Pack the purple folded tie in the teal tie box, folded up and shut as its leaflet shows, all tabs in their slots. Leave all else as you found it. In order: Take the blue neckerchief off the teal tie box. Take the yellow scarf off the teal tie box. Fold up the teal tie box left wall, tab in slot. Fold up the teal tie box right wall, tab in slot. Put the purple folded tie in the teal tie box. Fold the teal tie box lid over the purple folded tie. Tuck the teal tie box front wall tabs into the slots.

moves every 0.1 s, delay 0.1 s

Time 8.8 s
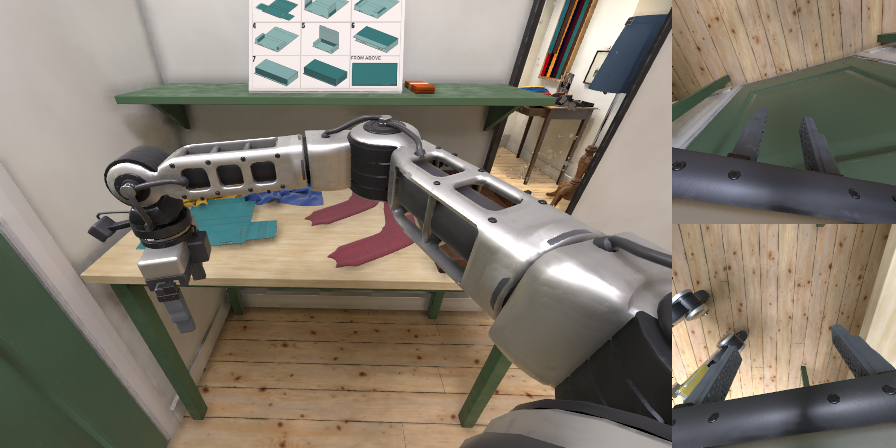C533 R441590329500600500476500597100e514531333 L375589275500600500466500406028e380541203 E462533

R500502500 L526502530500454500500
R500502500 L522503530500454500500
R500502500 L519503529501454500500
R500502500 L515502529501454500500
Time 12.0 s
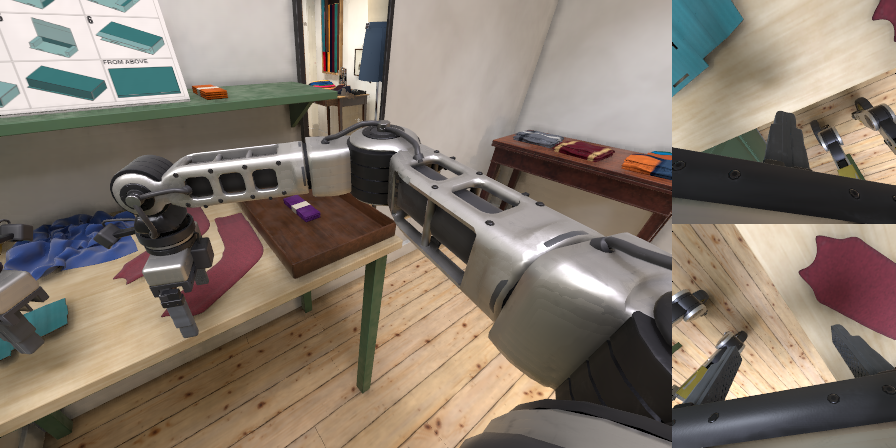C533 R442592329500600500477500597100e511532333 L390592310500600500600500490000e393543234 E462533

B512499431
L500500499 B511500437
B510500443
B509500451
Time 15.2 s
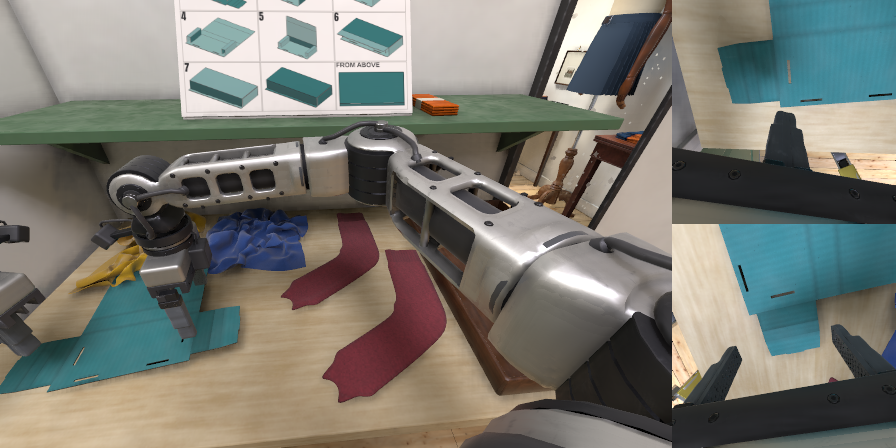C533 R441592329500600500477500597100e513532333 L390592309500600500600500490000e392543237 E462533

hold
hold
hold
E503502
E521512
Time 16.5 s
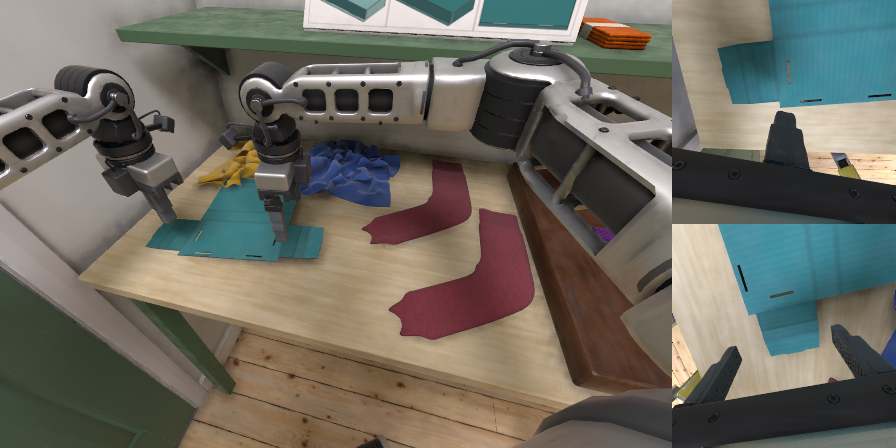C545 R478588344500600500511500599100e548528324 L424588343500600500591500458000e402539274 E481544

hold
hold
R500512501
R500524502
R499529503
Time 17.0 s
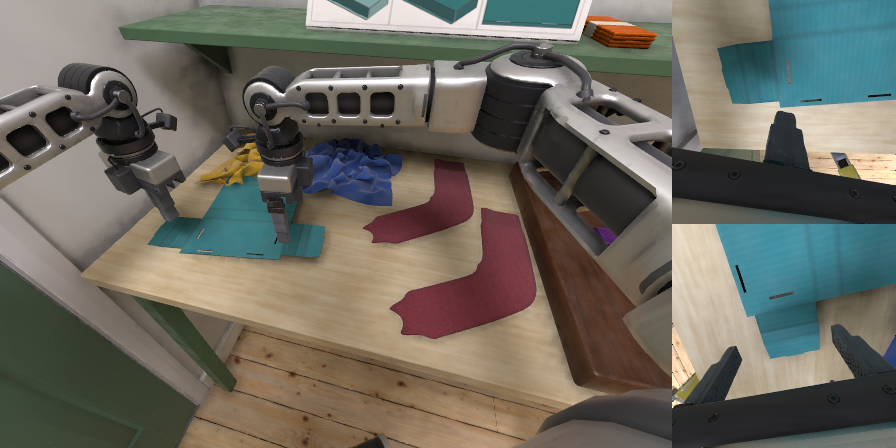C545 R479593345500600500511500599100e548531324 L424588343500600500590500457000e402539275 E481545

R499527504
R499528503
R500527503500501500500
R500519502
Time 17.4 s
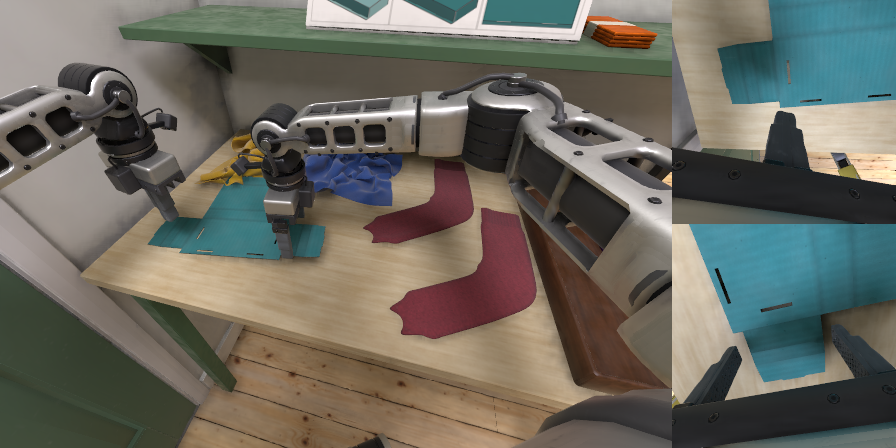C545 R478604346500600500511500599100e546535324 L424588343500600500590500457000e402539275 E482545

R500510501
R500504500
hold
hold
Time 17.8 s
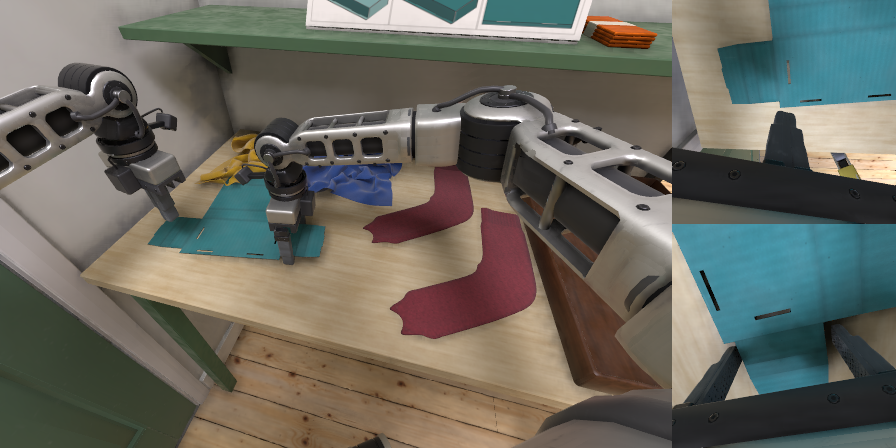C545 R478608346500600500512500599100e545538324 L424588343500600500590500457000e402539275 E481545

R500495500
R500490499
R501494497
R502502496
R502507497
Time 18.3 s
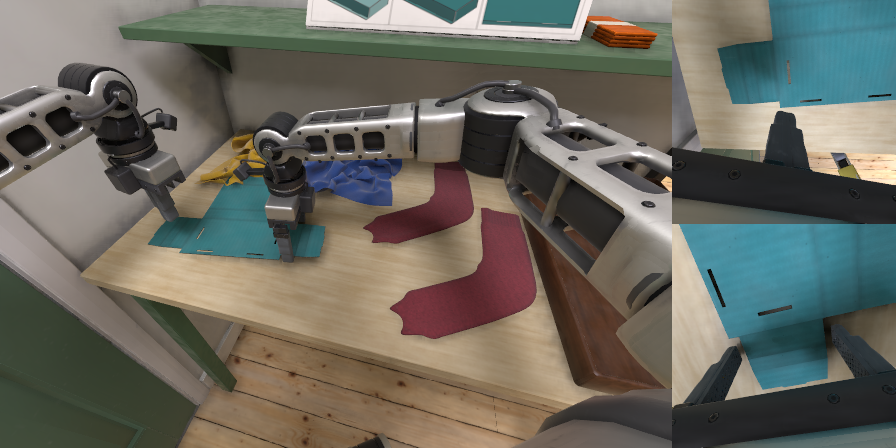C545 R479606346500600500512500599100e546537324 L424588343500600500590500457000e402539275 E482545

R501507499
hold
R500502500
R500501500
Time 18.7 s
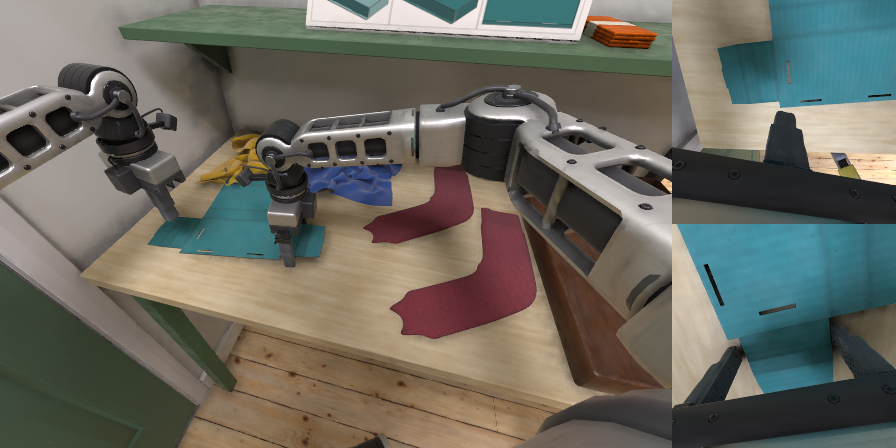C545 R479608345500600500512500599100e546538324 L424588343500600500590500457000e402539275 E481545

hold
R500501500500500500483
hold
R500501501
R500501500500500500500
R500501499
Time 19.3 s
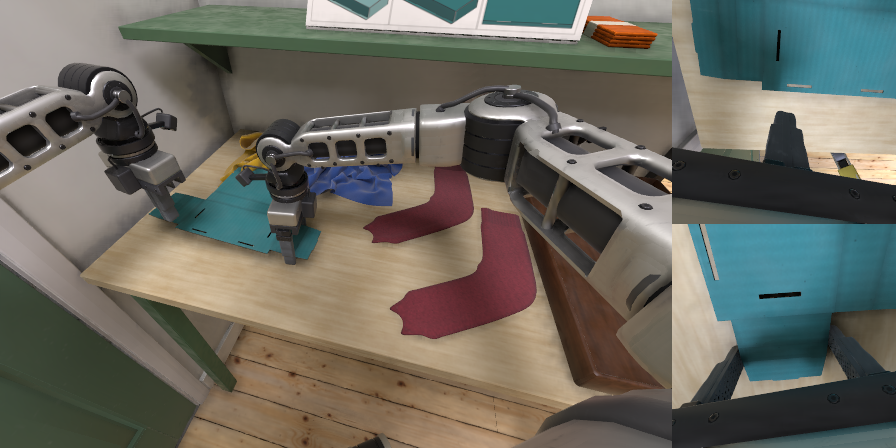C545 R479608345500600500512500599090e546538324 L424588343500600500590500457000e402539275 E482545

R501501491500501500500 L500503500
R504501480500503500490 L499507500
R508501469500505500500 L499510501
R512501462499506500500 L499513501
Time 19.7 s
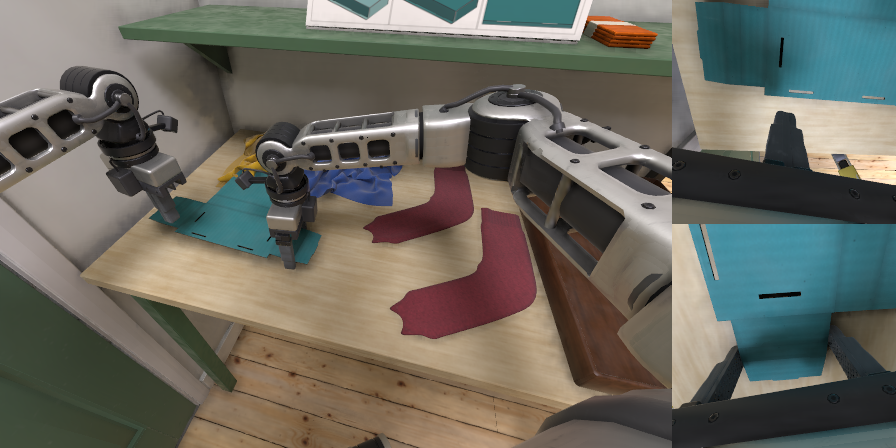C545 R480608341500600501515499599090e549538324 L424589343500600500590500457000e402540275 E482545

R515501460500508500500 L499514501500499500500
R517501461500510500500 L498514501
R520501463500511500500 L499514501
R522501464499511499500 L499514501
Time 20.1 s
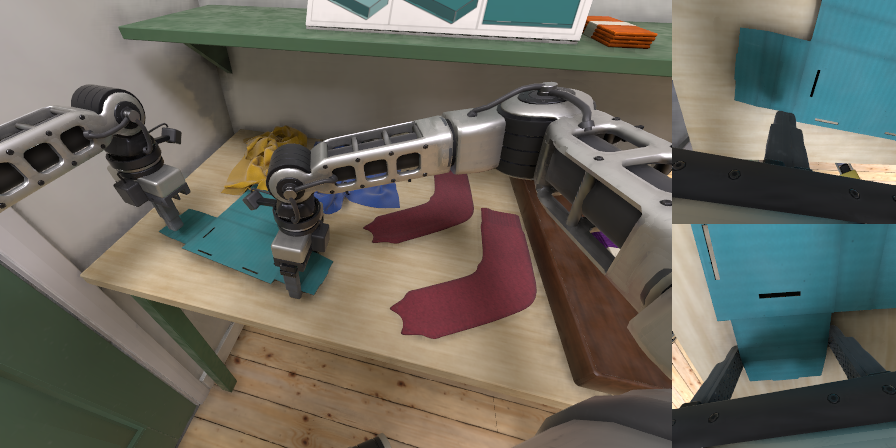C545 R486608325499600501526499596090e557538324 L423595344500600500591500458000e403542275 E482545

R520501472499510499500e514499498 L499511501
R514501481500508500500e512496499 L499508501
R508501490500504500500e506499499
hold
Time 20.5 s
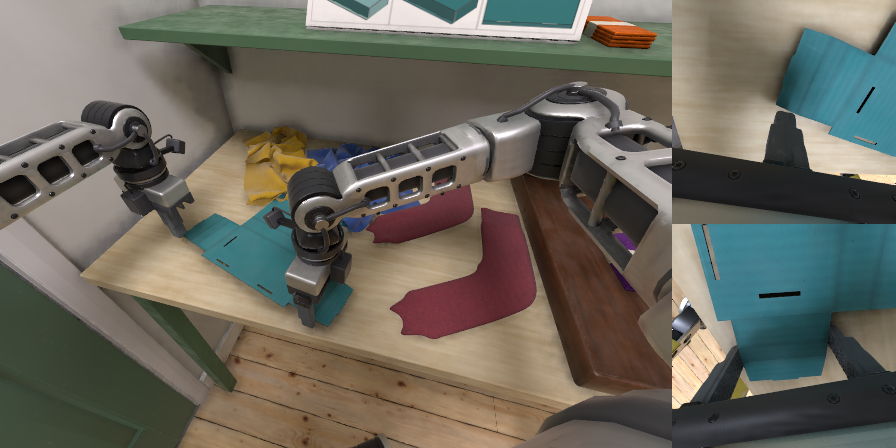C545 R494608313499600500540500592090e564537323 L423600344500600500591500458000e403544275 E482545

L500500500
hold
hold
hold
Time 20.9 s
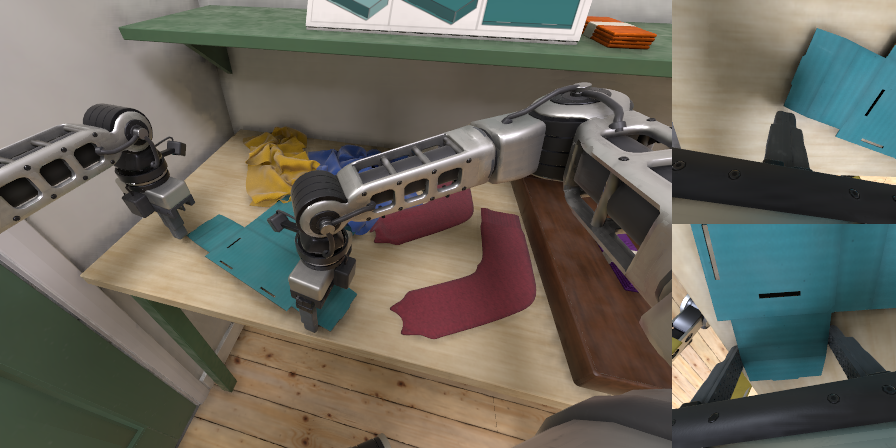C545 R495608312500600500541500591090e564537323 L423601344500600500591500458000e403545275 E482545

R502501500500498500500 L515499493498499497500
R504501499500495500500 L531498486497500494500
R507500498500492500500 L542499481496500492500
R508500498500491500500 L547499479496500491500
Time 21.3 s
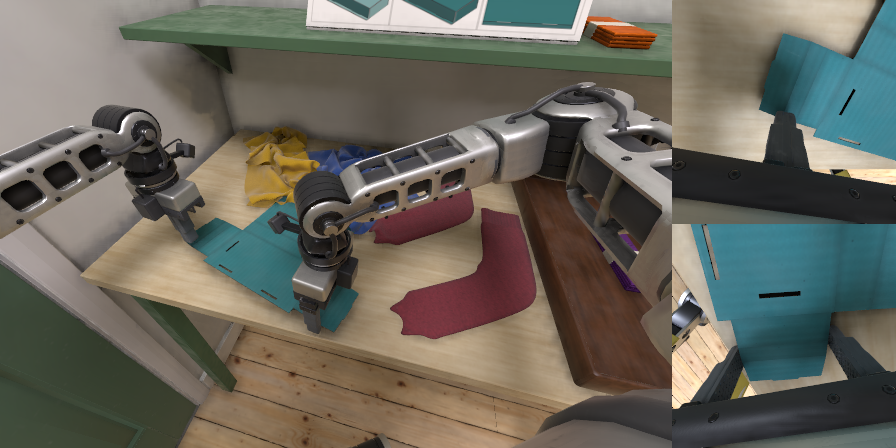C545 R496608311500600500536500593090e565537323 L432600340506600497591494458000e403546274 E482545

R507500498500492500500 L547499479496500491500
R505500499500494500500 L542498481496501492500
R502500500500496500500 L534498485496501493500
L526499489497500494500
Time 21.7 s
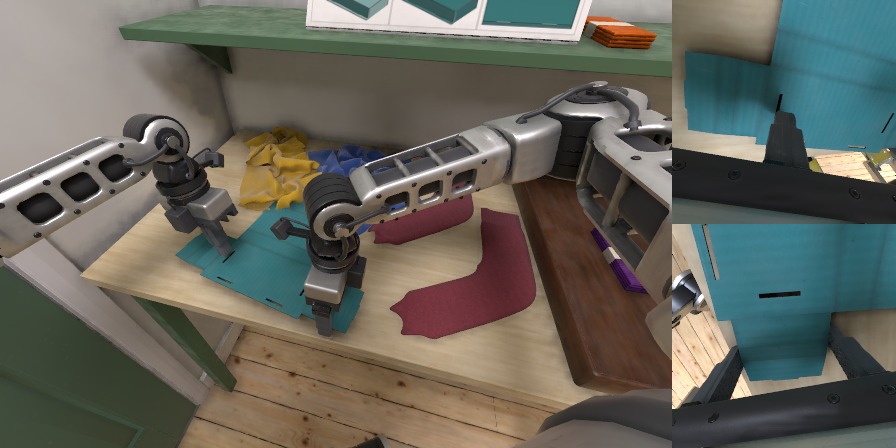C545 R498608310500600500526500597090e568537322 L452599331519598491589479459000e405550274 E482545

R500500500 L514500494
L504500498
hold
hold
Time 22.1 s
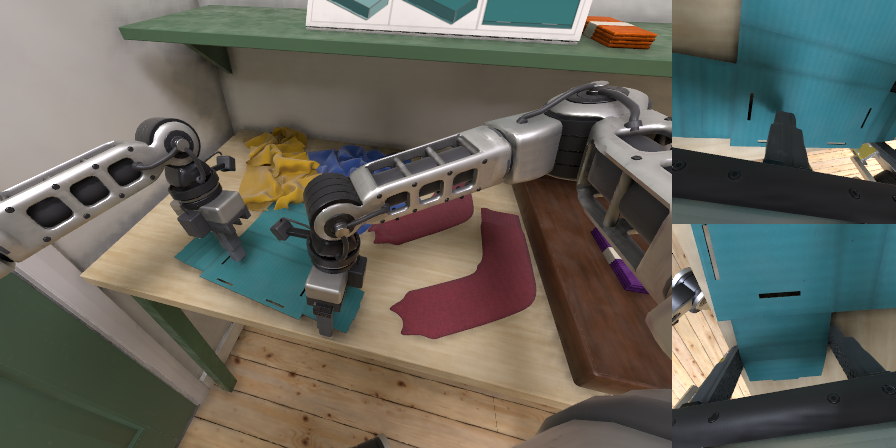C545 R499608310500600500525500597090e568537322 L456599329522597490588476459000e405551274 E482545

R500500500500500500514 L499509501
R500497500500500500510 L499518501500501500500
R499484502 L500520501
R499470507501501500500 L500517501
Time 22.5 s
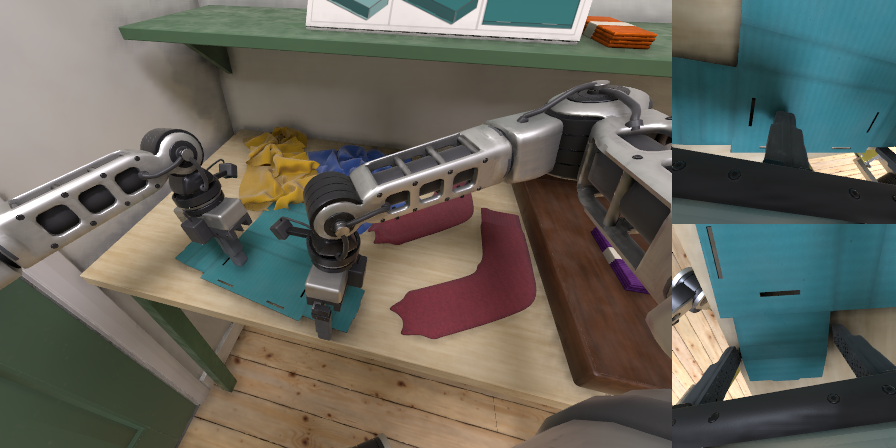C545 R499607310500600500525500597100e568537322 L456604329522597489588476459000e406552274 E482545

R497471523502505500500 L500512500
R493478543504508500500 L500509499
R491484554505509500500 L500509499
R491487557505509500500e489490502
